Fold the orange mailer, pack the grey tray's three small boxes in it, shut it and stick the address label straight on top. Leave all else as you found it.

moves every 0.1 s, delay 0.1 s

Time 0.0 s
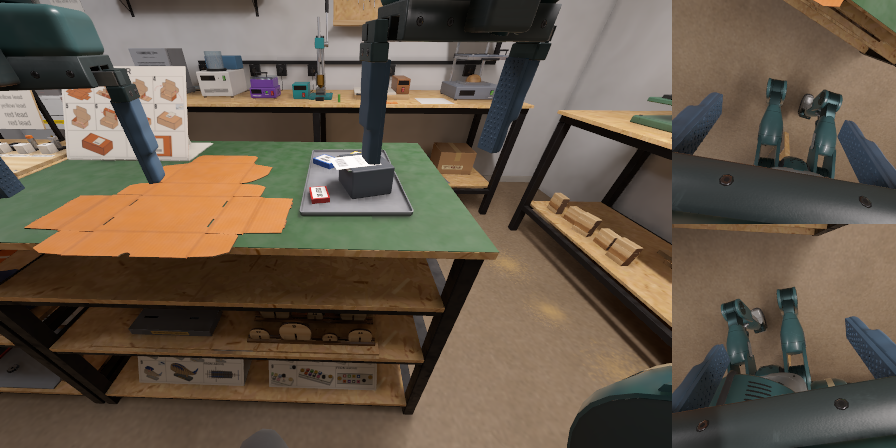C535 R522520307500600500597500523110e591484283 L440527304500600499597500524110e395486246

hold
R500498500 L500498500
R500493500e500493500 L500493500e500493500
R500487500e500486500 L500487500e500486500
R500481500e500481500 L500481500e500481500
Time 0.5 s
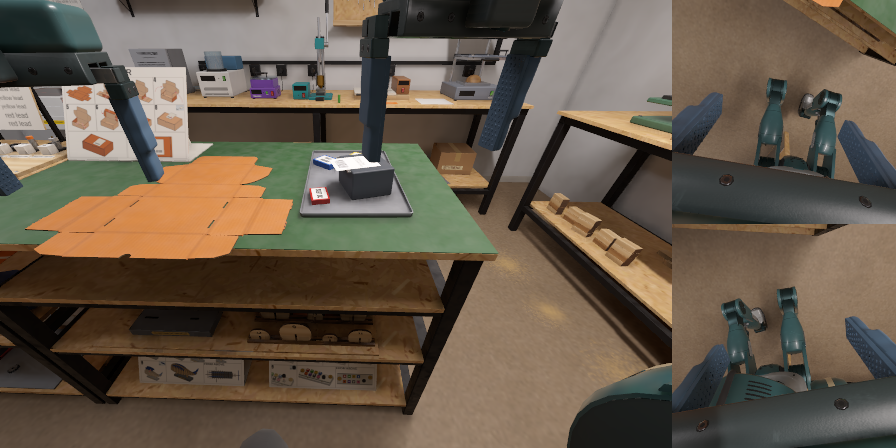C535 R522520307500600500597500523110e591484283 L440527304501600500597500524110e395486246

R500476500e499479500 L500476500e501479500
R500474500e499478500 L500474500e501478500
R500478500e500479500 L500477500e500479500
R500480500e500479500 L500480500e500480500
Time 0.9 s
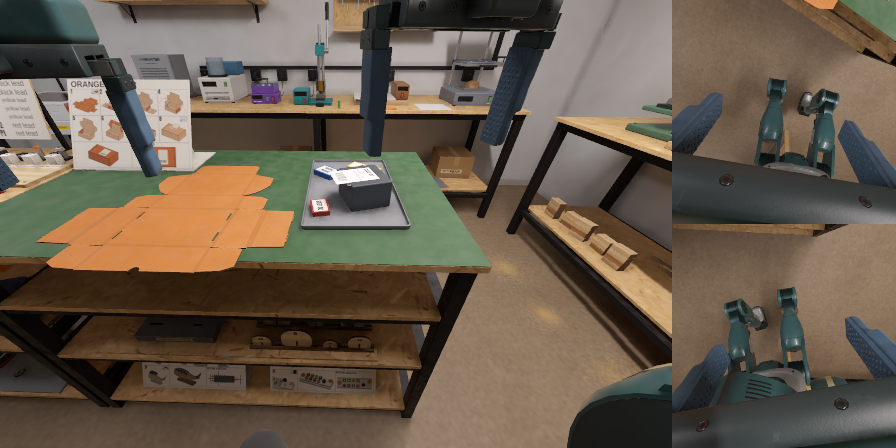C535 R522518307500600500597499523110e590484283 L440525304501600500597500524110e396486246

R500480500e500479500 L500480500e500479500
R500479500e500479500 L500480500e500479500
R500480500e500480500 L500480500e500479500
R500479500e500479500 L500480500e500479500
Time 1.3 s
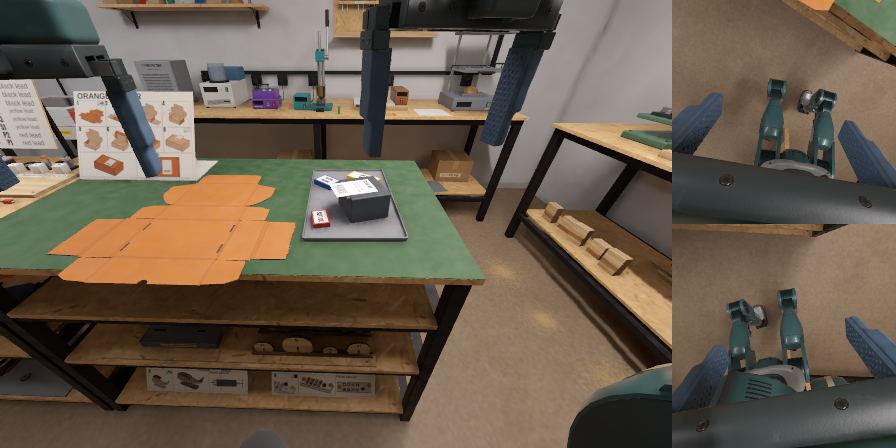C535 R522518307500600500597499523110e590484283 L440526304501600500597500524110e396486246

R500479500e500479500 L500479500e500479500
R500479500e500479500 L500478500e500479500
R500480500e500479500 L500479500e500480500
R500480500e500480500 L500480500e500480500
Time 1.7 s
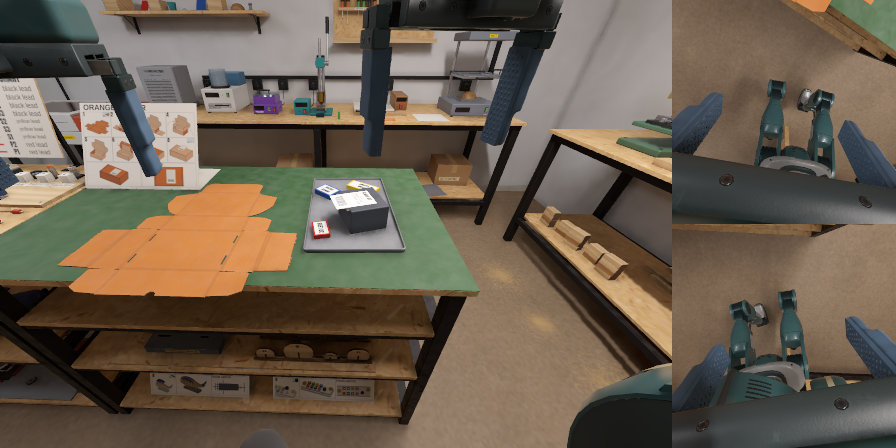C535 R522518307500600500597500523110e590484283 L440525304501600500597500524110e396486246

R500480500e500480500 L500481500e499480500
R500484500e501481501 L500485500e498481500
R500491500e502485501 L500491500e498485500
L500497500
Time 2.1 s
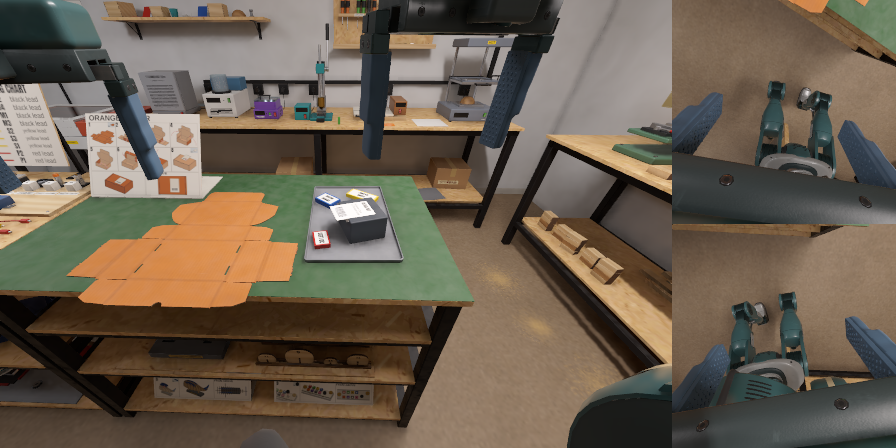C535 R522520307500600500597500523110e591484283 L440527304501600500597500524110e395486246

hold
hold
hold
hold
hold
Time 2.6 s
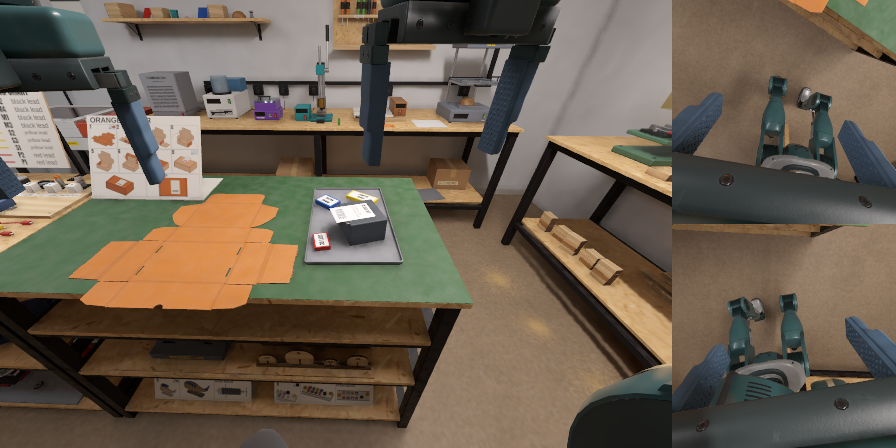C535 R522520307500600500597500523110e591484283 L440528304501600499597500524110e395486246

B501502499
B502506498
B504510496
B506513495
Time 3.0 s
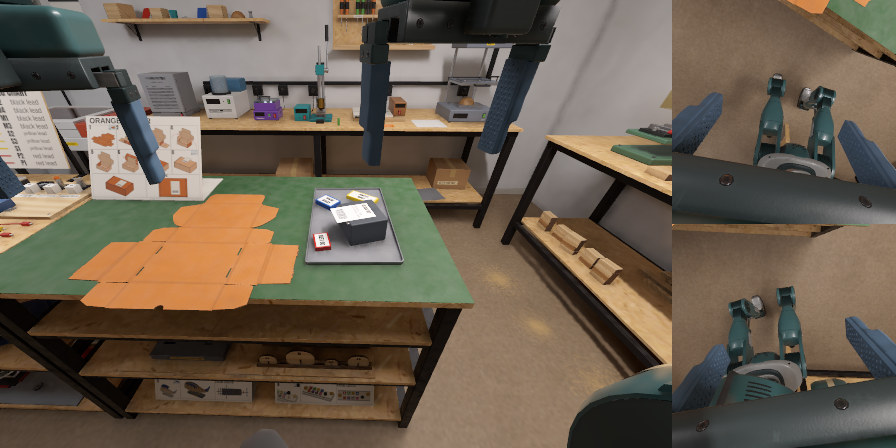C535 R522520307500600500597500523110e591484283 L440527304500600500597500524110e395486246

B507516494
B508519492
B509522491
B510525490
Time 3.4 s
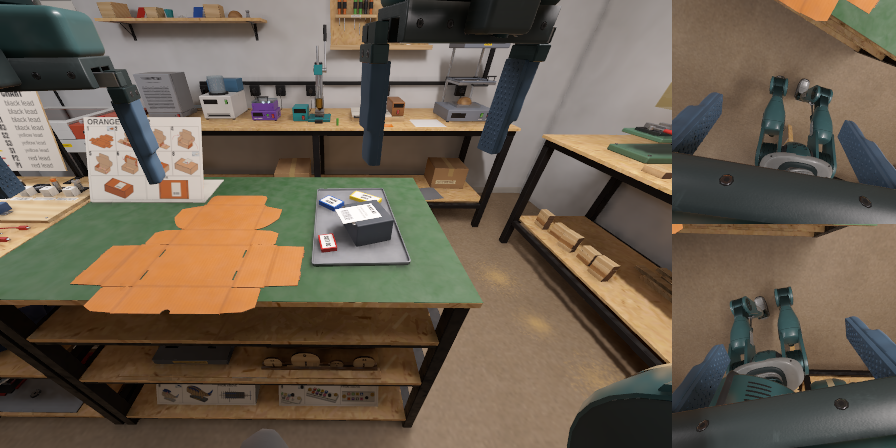C535 R522520307500600500597500523110e591484283 L440527304500600500597500524110e395486246

B512527489
B513529488
B513531487
B514534486
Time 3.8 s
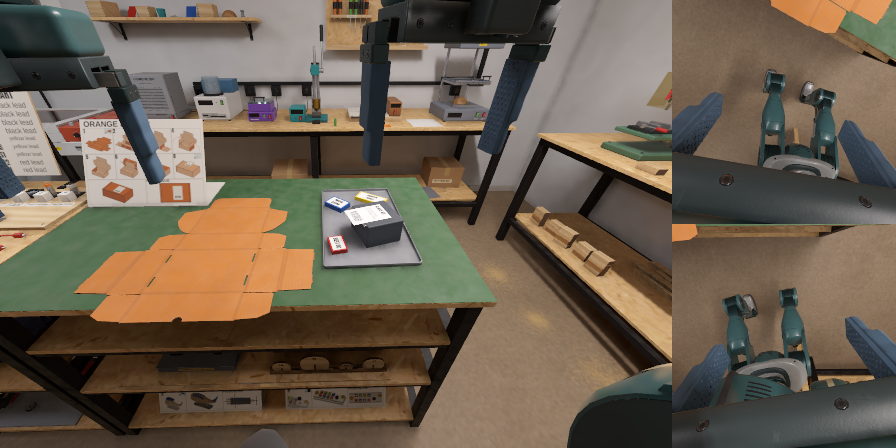C535 R522520307500600500597500523110e591484283 L440527304500600499597500524110e395486246

B515536486
B516536486
B517537485
B517538484
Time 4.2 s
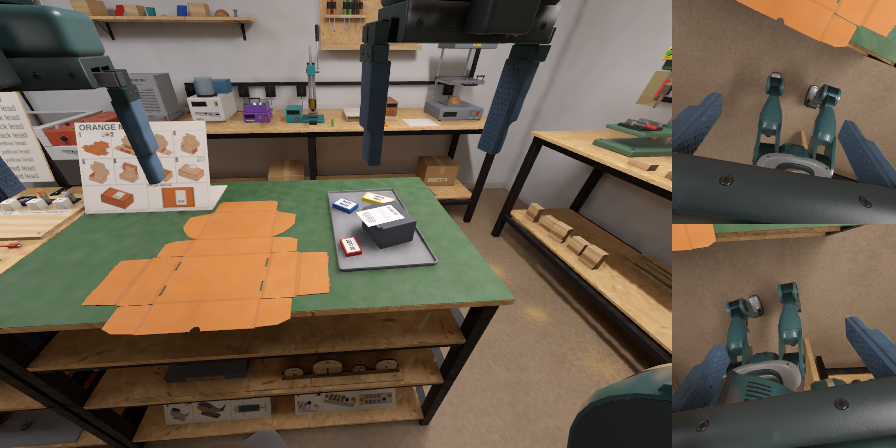C535 R522520307500600500597500523110e591484283 L440527304500600500597500524110e395486246

B516539484
B517539484
B517540484
B517539484
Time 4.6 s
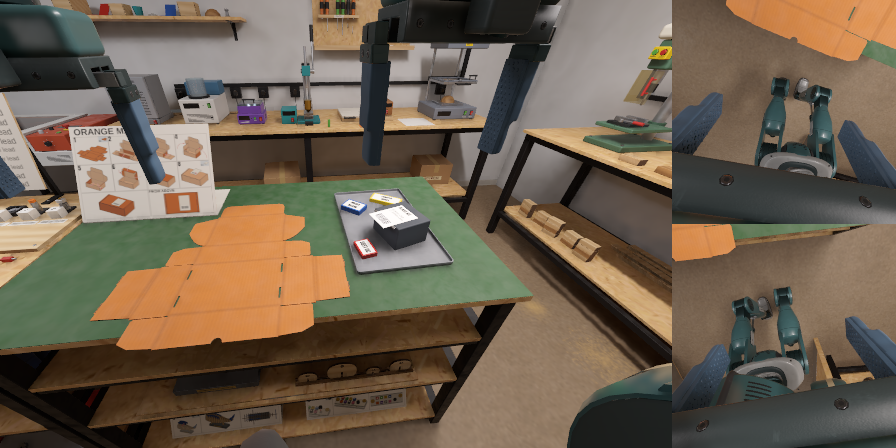C535 R522520307500600500597500523110e593484283 L440527304500600500597500524110e397486245

B516538485
B516537486
B516536485
B515534486
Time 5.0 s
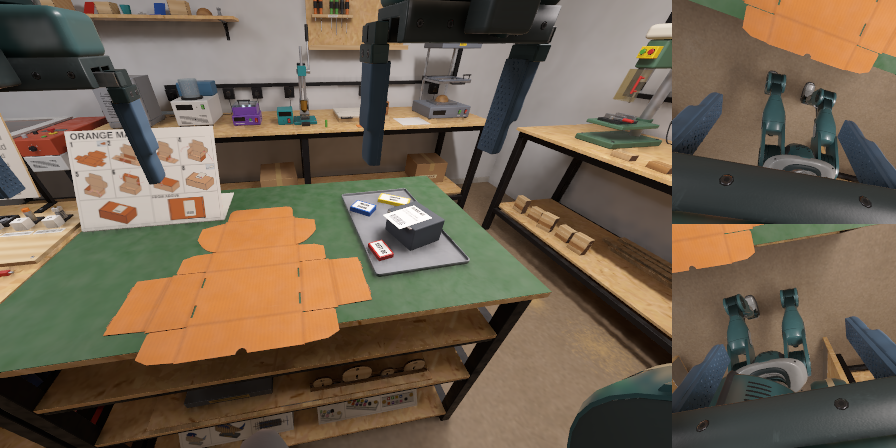C535 R522520307500600500597500523110e591484283 L440527304501600500597500524110e395486246

B514533487
B513531488
B512529488
B511526489
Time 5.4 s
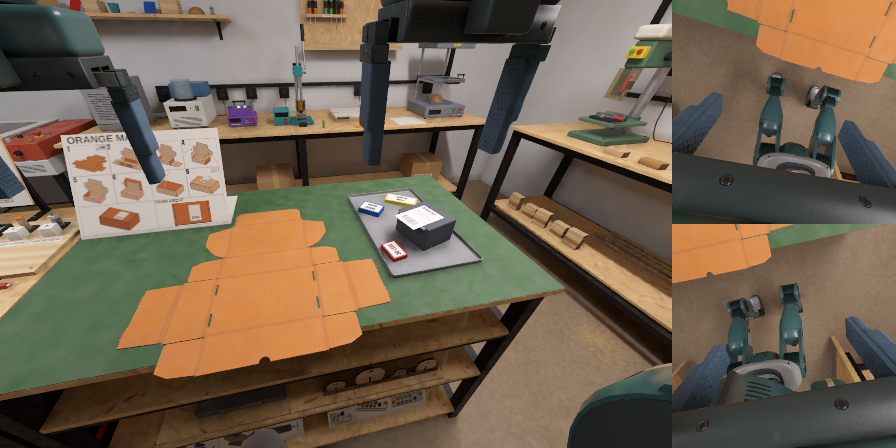C535 R522520307500600500597499523110e591484283 L440528304501600500597500524110e395486246

B510523490
B509520492
B507517493
B506514494
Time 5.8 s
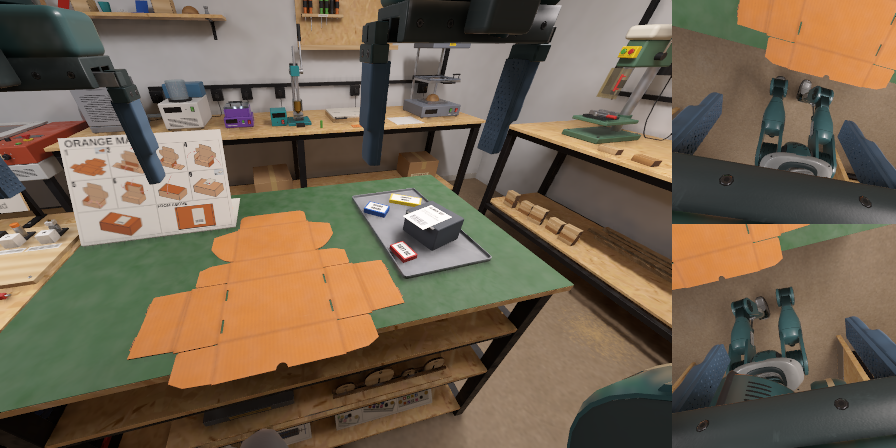C535 R522520307500600500597499523110e591484283 L440528304501600499597500524110e395486246

B505511496
B503508497
B501504498
hold
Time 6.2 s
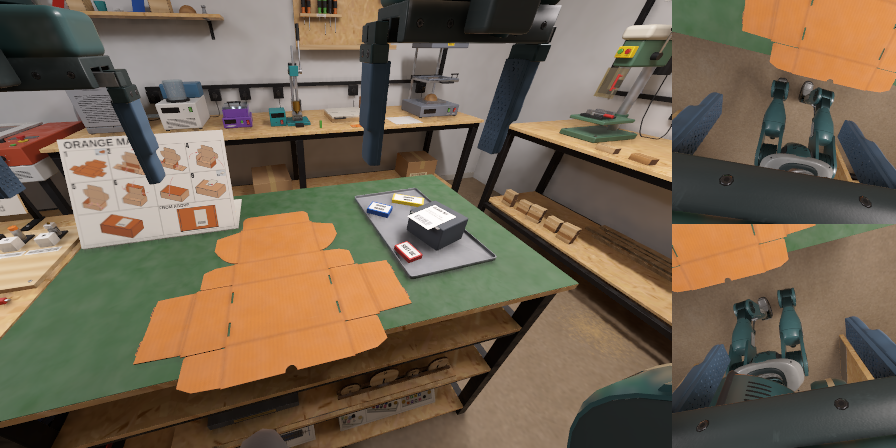C535 R522520307501600500597499523110e591484283 L440528304501600499597500524110e395486246

hold
hold
hold
hold
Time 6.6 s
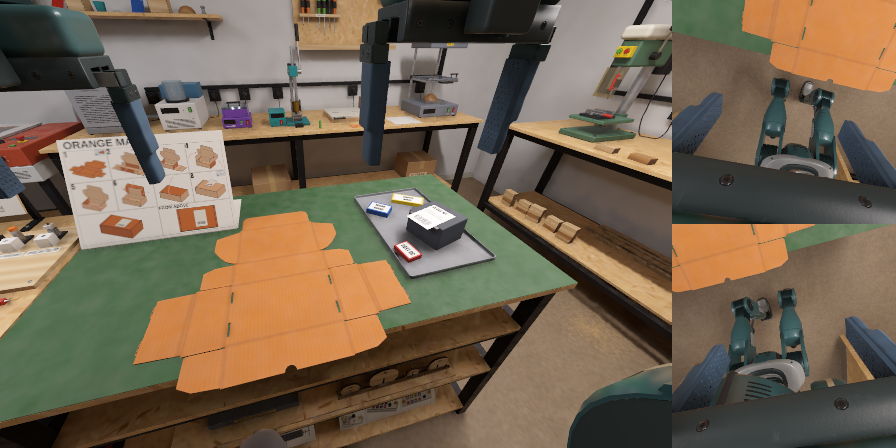C535 R522520307500600500597499523110e591484283 L440528304501600500597500524110e395486246

hold
R494518509 L508519498500489500460
R488537519 L517539497500478500460
R484549526e490509520 L522551497499472500460e506498506
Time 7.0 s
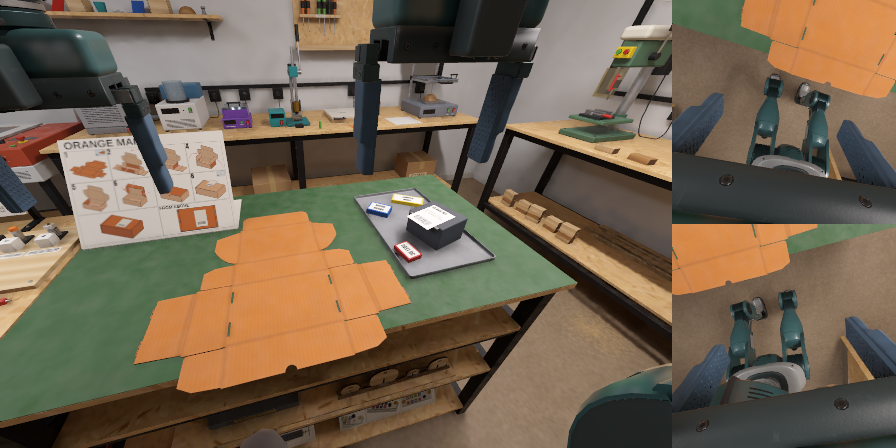C535 R520528310501600500597499523110e590486287 L443536304500600500592500539099e395486247

R483553528e487509522 L524555495499469500460e511495509
R483555528e484511524 L525557494499468500460e514495513
R482554528e482513525 L525557494500468500460e512503521
R482555528e479515526 L525558495500467500460
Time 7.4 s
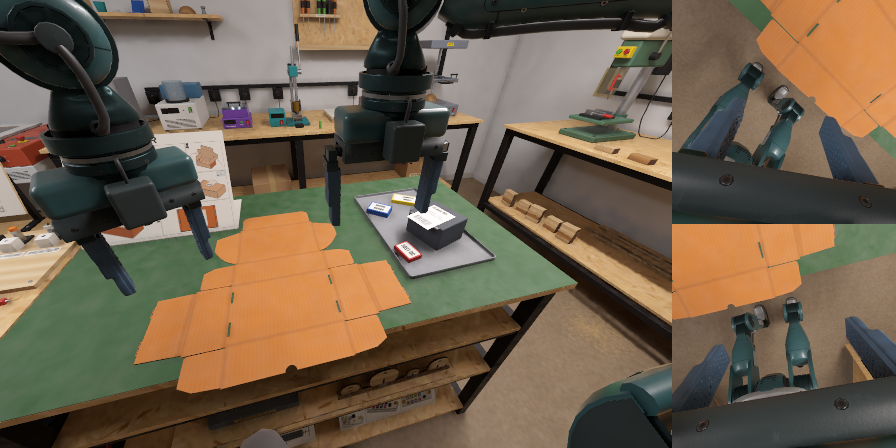C535 R513551322501600500597499523110e583491297 L454560301500600498565502576063e401485253

R482555529e478518527 L526559495500467500460
R482555529e476520526 L526558495500468500460
R483556529e474522525 L526558494500467500460
R482554528 L525556495500468500464
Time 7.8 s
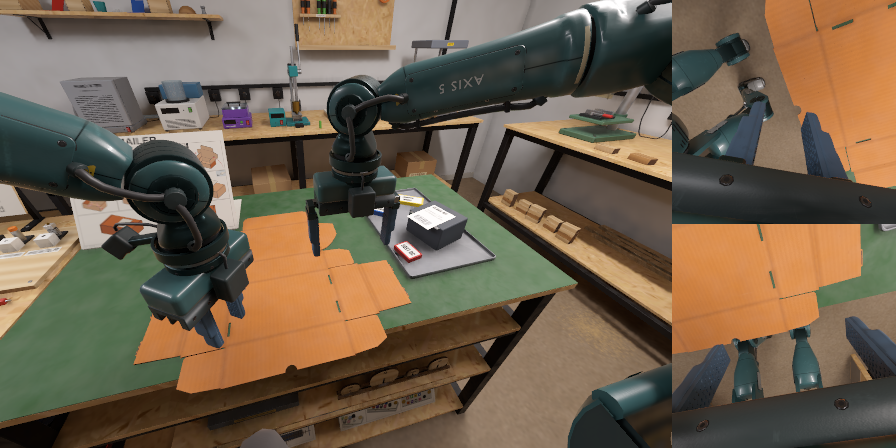C535 R505575334501600500597499523110e572499308 L465585298500600497521503598027e415486266

R482554528 L524555495500469500500
R482554528 L521549496500472500500
R483553528e471532518 L518539497500477500500
R484548525e476536516 L511523498500487500500
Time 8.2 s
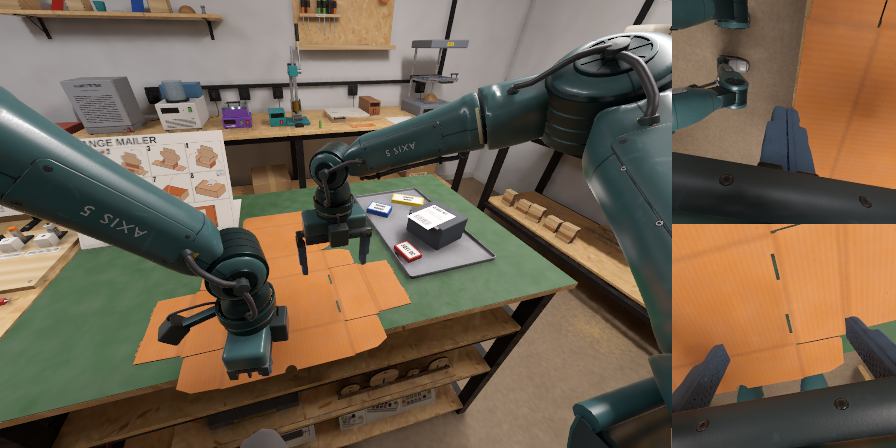C535 R498599346501600500597499524110e560513318 L474606296500600496480504598000e435491277

R487537521e484534512 L503507499
R492521512e492521506
R497507504
hold
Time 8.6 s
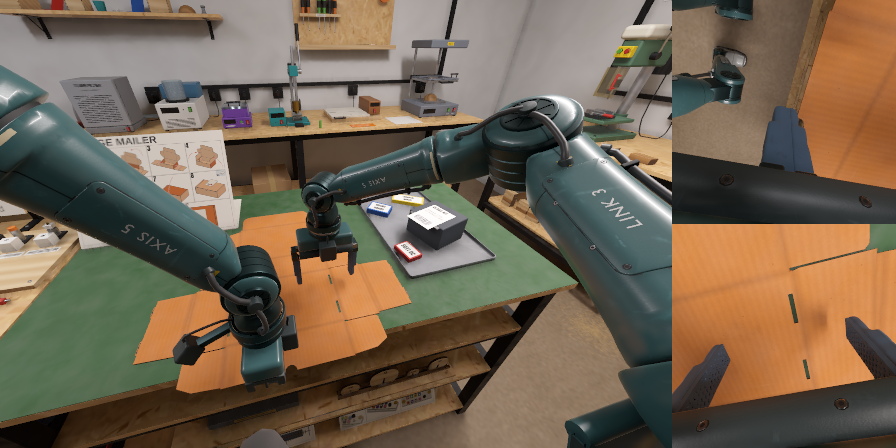C535 R495609352501600500597499524110e555523321 L475608296500600496476504597000e437491278

hold
hold
hold
R500512500 L501512500
R500523501 L501522500500499499500
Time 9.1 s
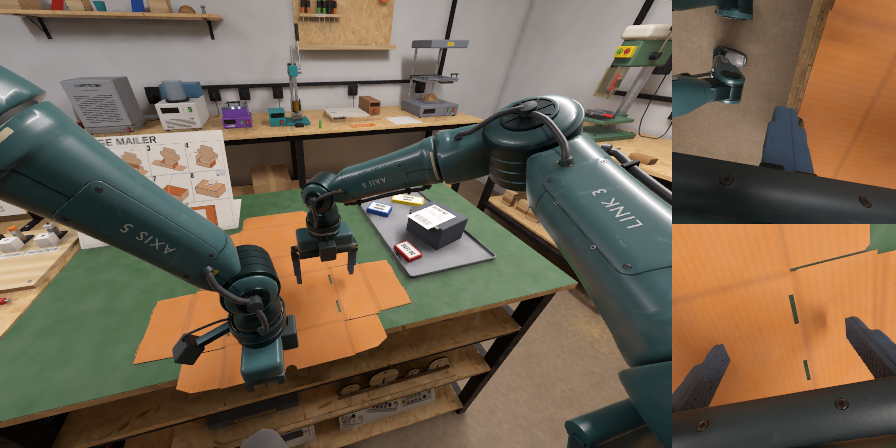C535 R495609352501600501597499524110e555523321 L475608296501600496476504597000e438492279

R500523501 L500517501e504511509
R500515500 L500506501500500500500e499506505
R500511499 L499505502e496507505
R500513499 L499510503e494512508
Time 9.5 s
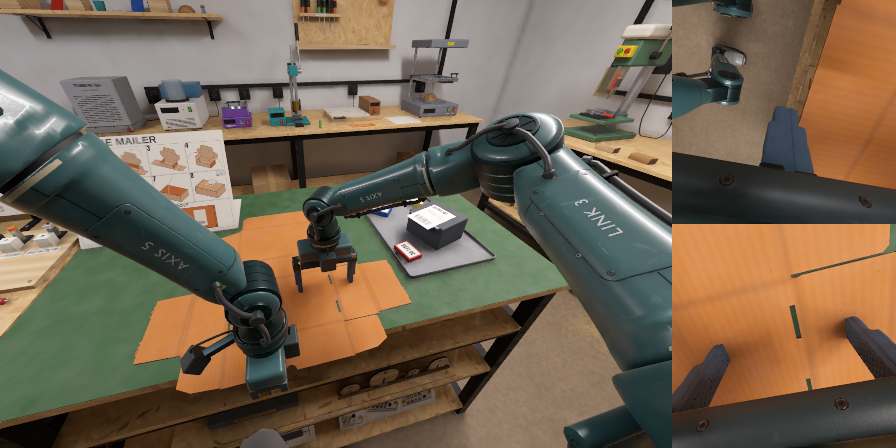C535 R495617352501600501597499524110e554527323 L475614296501600496476504597000e438496282

R500514499 L498509506e491512507
L498503507e491508504
L498501508
L498500509
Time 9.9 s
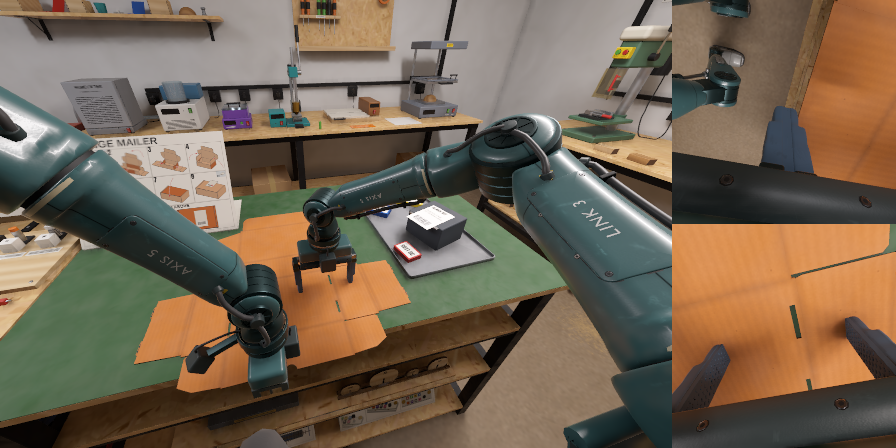C535 R494617353501600501597499524110e554527323 L474617298501600496476504597000e435500285

L498496508503500501500e500497497
L499492508507500502500e506488493
L500488508512500502500e516480488
L500485509515500503500e524475483
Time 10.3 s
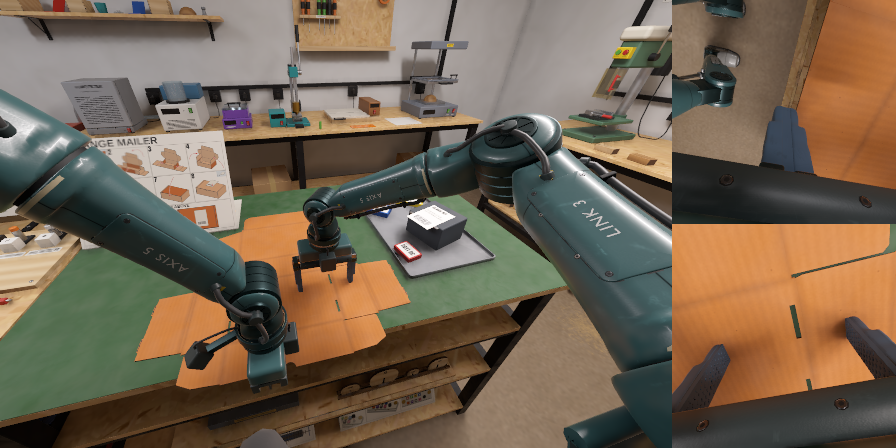C535 R495617353501600501597499523110e554527323 L474615300499600502476498597000e437497283

L499483512517500504500e524475481
L498481516517500504500e514481484
L497479524509500501500e483494494
L495480530500503499500e457507503
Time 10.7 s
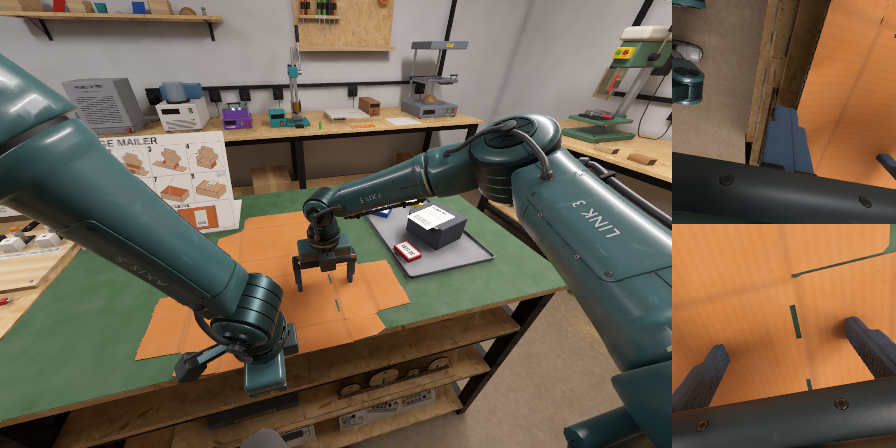C535 R494617353501600502597499523110e553527323 L473608303493597523477476594000e440490277

L493486530493516500500e441525511
L492493528489530502500e437542515
L491499526488539502500e443554515
L488503527488545501500e452563513
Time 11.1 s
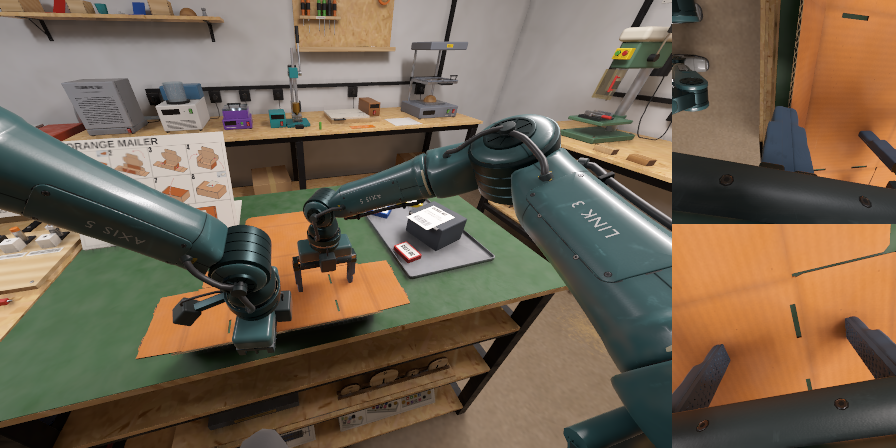C535 R494617354501600502597499523110e553528323 L471601311497599514498486599000e420499281

L486509528489548500500e465565512
L485513526493551500500
L487511522498552500500
L489512519500553500500
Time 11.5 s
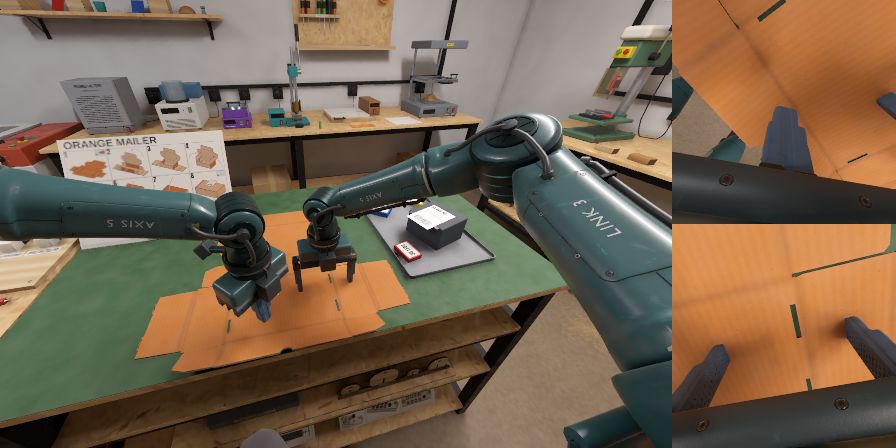C535 R494617353501600502597499523110e554527323 L465603322500600499570500571000e405524285

L490513516500547500500
L493512512500529500500
L497509507
L499505504
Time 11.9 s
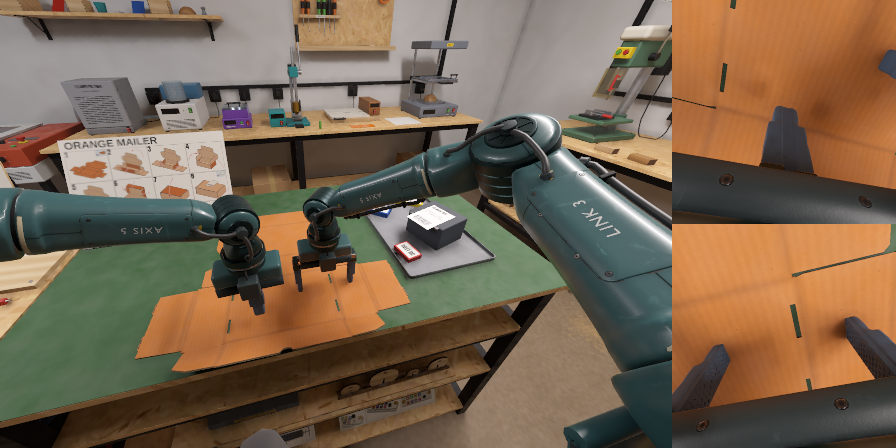C535 R494617353501600502597499523110e554527323 L461608328500600499597500524000e404529286

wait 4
L500501502
hold
L500502502
hold
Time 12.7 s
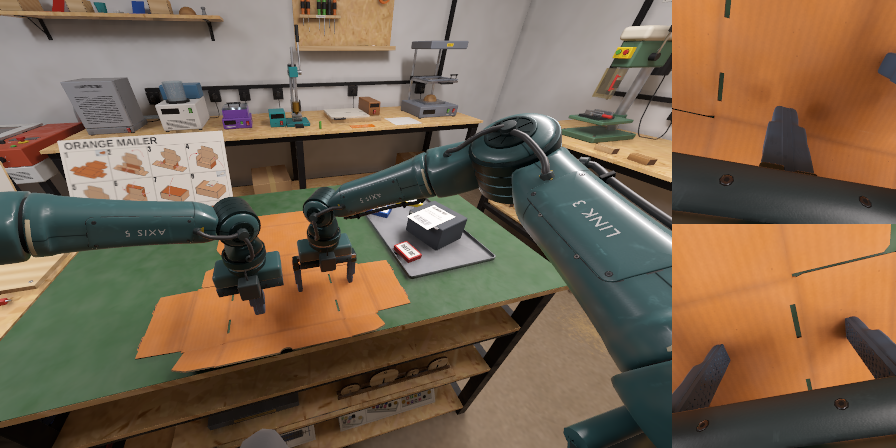C535 R494617353501600502597499523110e553527323 L461609328500600500597500524000e405530286

hold
L500498501
L500483499500497500500
L501470496500492500500
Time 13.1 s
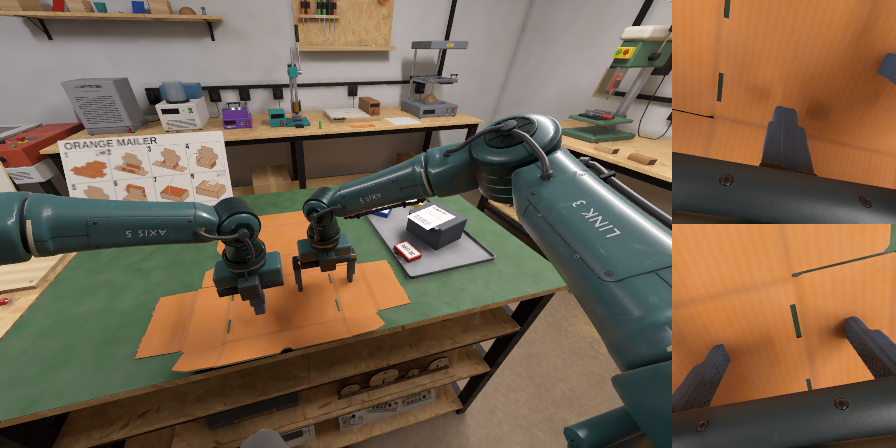C535 R494617353501600502597499523110e553527323 L461608328500600499597500525000e404528286

L505473489499481500500e499479494
L509486481499470500500
L511495477499465500500
L510500476499464500500
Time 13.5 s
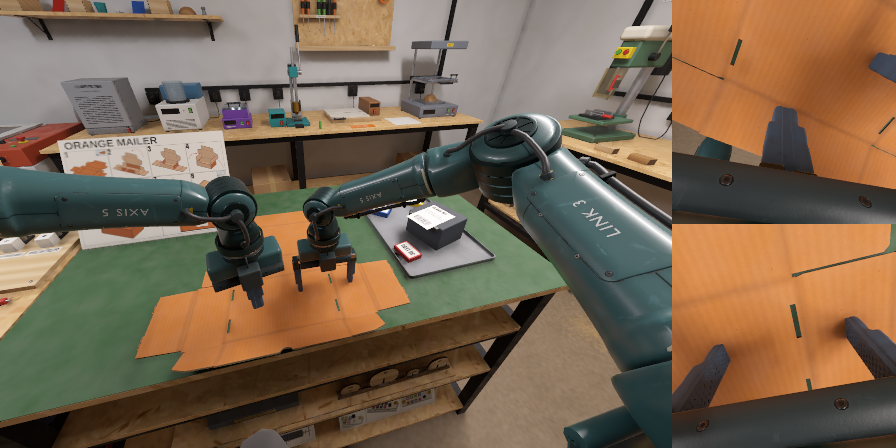C535 R494617353501600502597499523110e553527323 L464598322500600499583500555000e404520284

L509501477499464500500
L510501477499464500500e503489498
L510501477498464500500e505487498
L510502477498464500500
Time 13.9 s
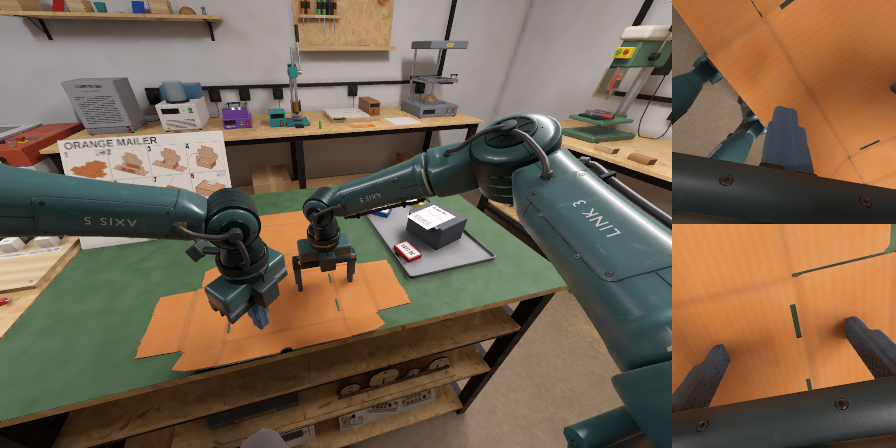C535 R494617353501600502597499523110e553527323 L468598311500600498544501590000e405516283

L510503477499464500500
L509506478499465500500
L508520482499470501500
L506534487499478501500
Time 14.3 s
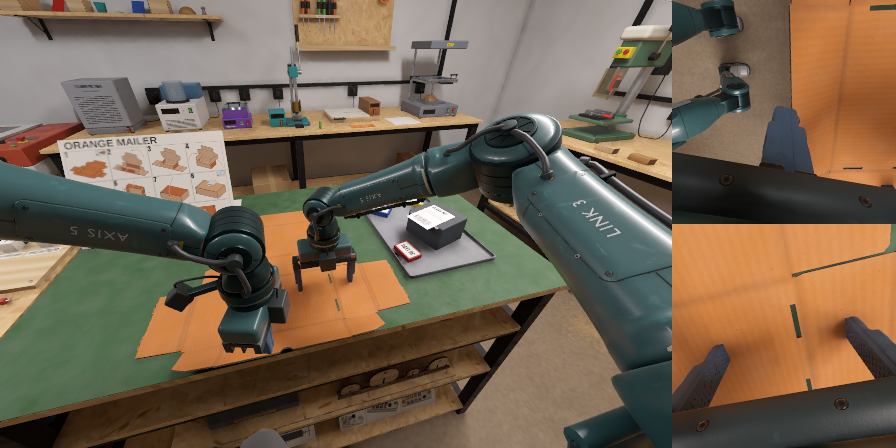C535 R494617353501600502597499523110e553527323 L472600301501600497493503600000e408513283

L503537493499488500500e511513511
L500531499
L499523503
L499516505
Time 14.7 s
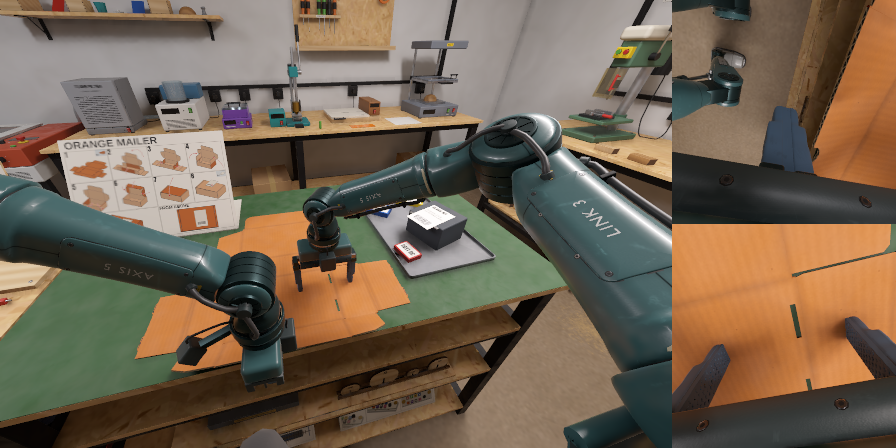C535 R494617353501600502597499523110e553527323 L474614298500600496477504597000e412519287

L499509507
L499504507
L498500509
L497499510501500500500
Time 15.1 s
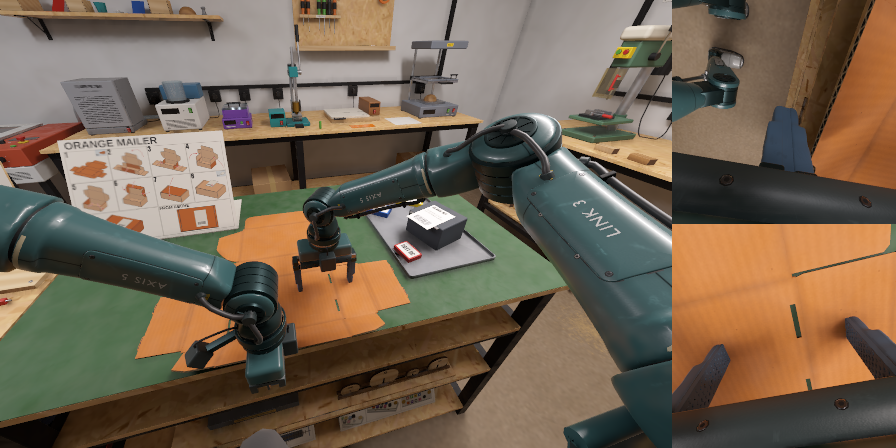C535 R494617353501600502597499523110e553527323 L473617300500600496478504597000e412521288

L498496507503500501500
L499493506506500501500
L499490504510500502500
L499487505514500503500
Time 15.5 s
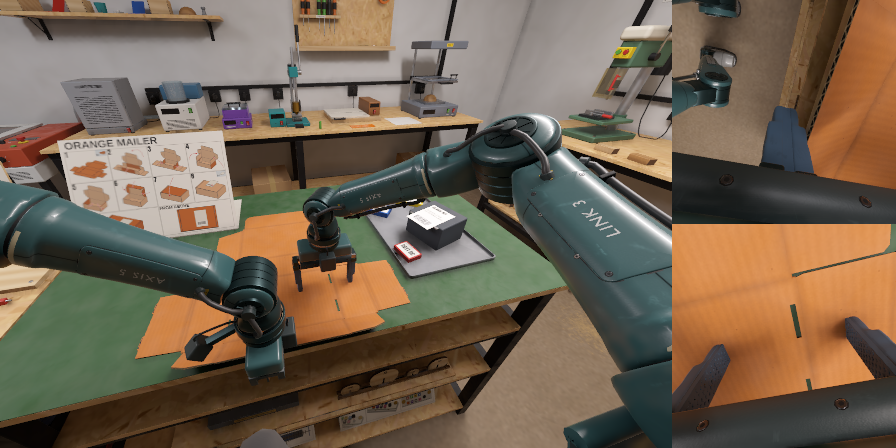C535 R494617353501600502597499523110e553527323 L473615302499600503478497597000e413517287

L498484508516500504500
L497483512516500504500
L496482518508500502500e502484493
L494482523498502500500e493491492
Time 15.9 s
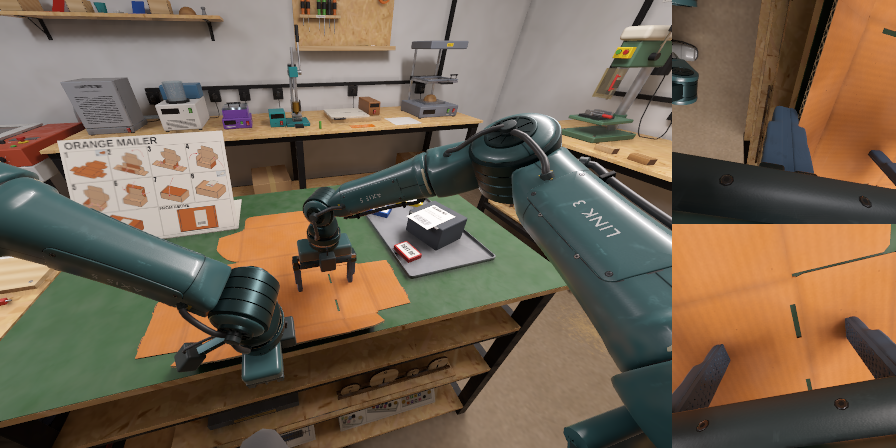C535 R494617353501600502597499523110e553527323 L472608306494597525479474594000e415509285

L492486524490516501500
L491491520487531503500e479518499
L490495520486540503500e475533502
L489499522486544501500e480538504
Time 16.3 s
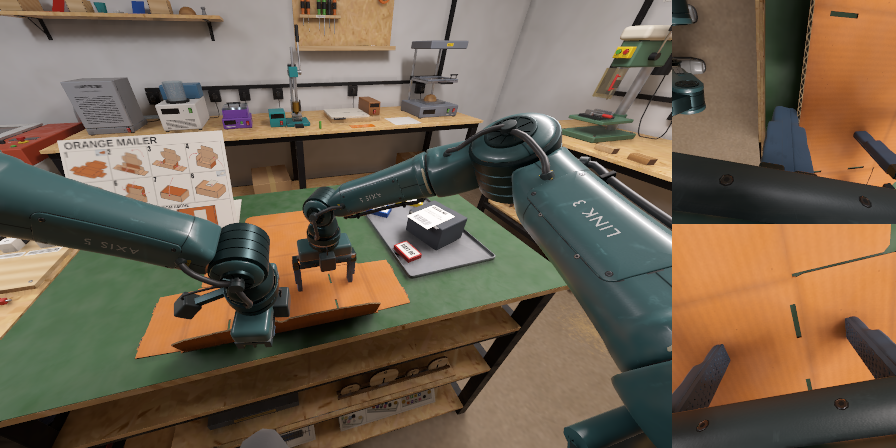C535 R494617353501600502597499523110e553527323 L469602314497599513509488599000e407516284

L488502523488546500500e486539505
L487508524493550501500e493531505
L486512523497552500500
L487515520499553500500
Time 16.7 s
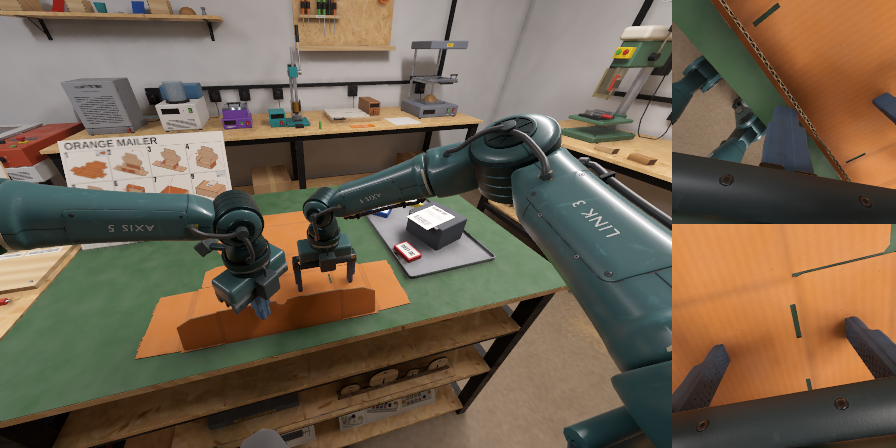C535 R494617353501600502597499523110e553527323 L465603323500600500571500570000e403528285

L488516517500548501500
L492515512500529501500
L495512508
L496510506
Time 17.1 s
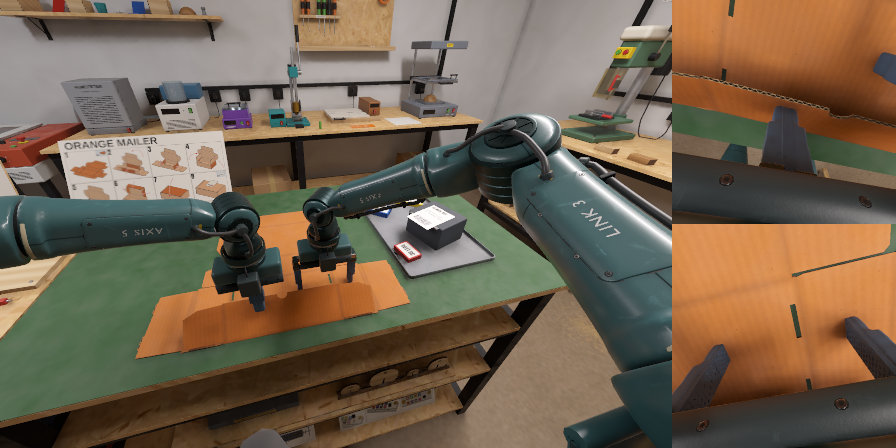C535 R494617353501600502597499523110e553527323 L461607328500600500597500524000e403532286

hold
hold
L497507504
hold
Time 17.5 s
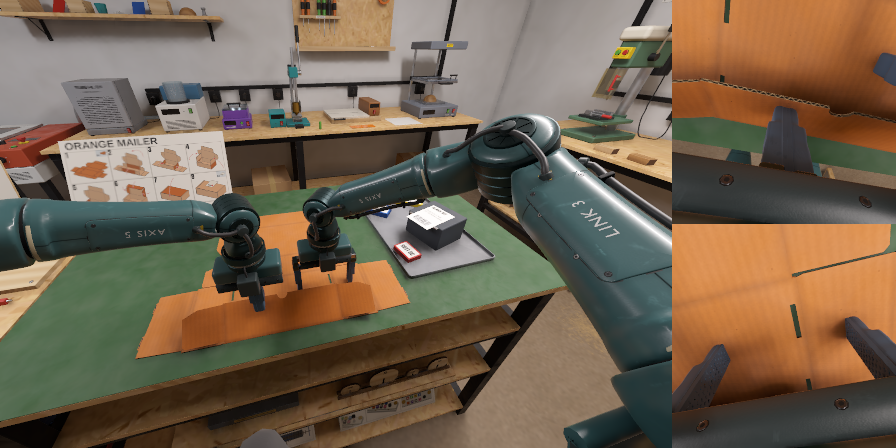C535 R494617353501600502597499523110e553527323 L461608329500600500597500522000e403533286

hold
hold
hold
hold
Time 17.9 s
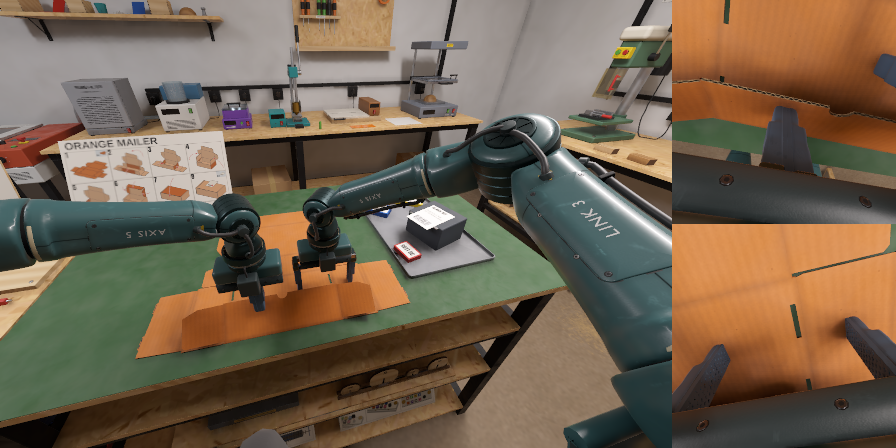C535 R494617353501600502597499523110e553527323 L461608329500600500597500523000e403533286

hold
hold
hold
hold
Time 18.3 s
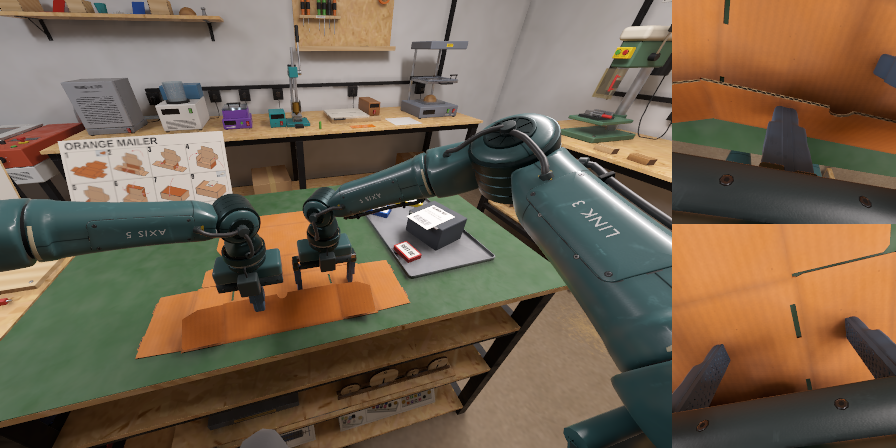C535 R494617353501600502597499523110e553527323 L461608329500600500597500523000e403533286

L499494485
L499484467502500501500
L492487453508500502500
L482497449515500504500
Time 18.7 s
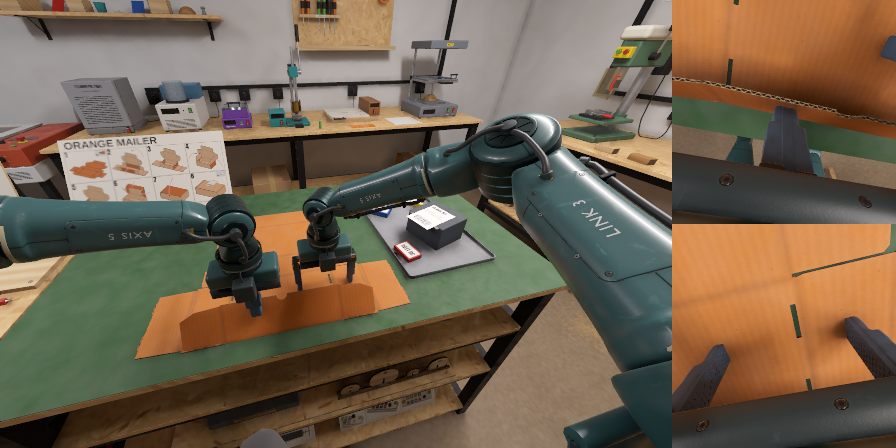C535 R494617353501600502597499523110e553527323 L461603320499600504597500523000e397528281

L466512457519500505500
L453522473520500504500e463505462
L453525489515500503500
L461522502509500502500
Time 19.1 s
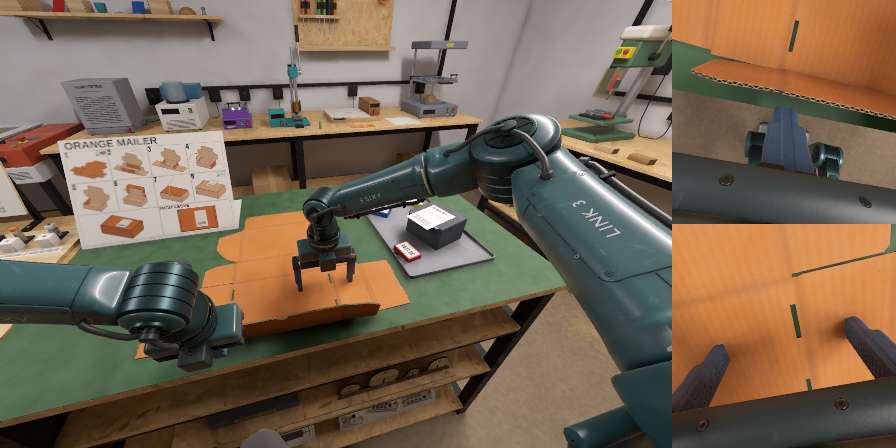C535 R494617353501600502597499523110e554527323 L445609304493595531597500523000e381528266

L471515513504500502500
L480507521
L488501524498500500500
L493499525496500499500
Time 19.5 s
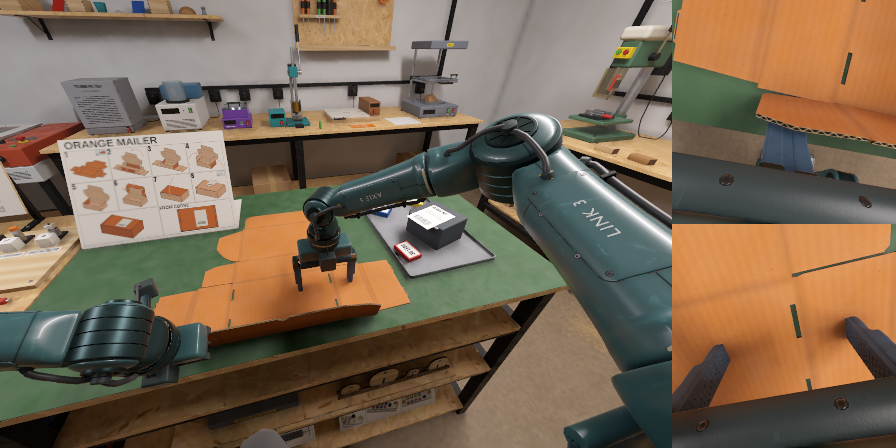C535 R494617353501600502597499523110e553527323 L434614310491593536597500523000e378531261

L499498526491500498500
L504497527486500497500
L513496527484500496500
L520497526485500496500
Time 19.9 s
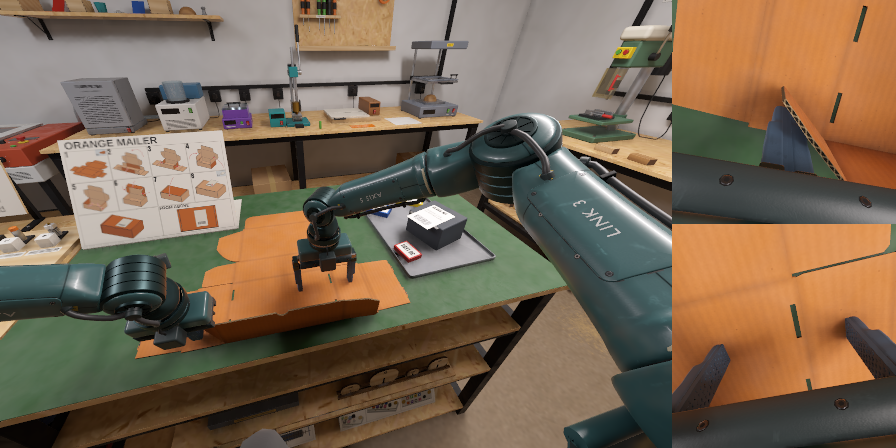C535 R494617353501600502597499523110e554527323 L434612320495598521597500523000e384529269

L525498520485500496500
L526499512486500497500
L526500506492500498500e523501520
L525501501497500499500
